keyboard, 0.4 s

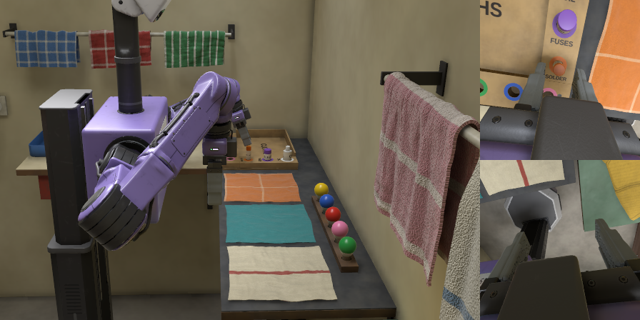R -49 464 1088, 0 100 0, 3 0 -100, 94. L 32 629 1944, 36 93 1, 4 0 -100, 40. Base. Camera 735, 0 34 94, 100 -1 0

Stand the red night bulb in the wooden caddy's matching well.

L> d17 r31 s61 e1 l1 z25
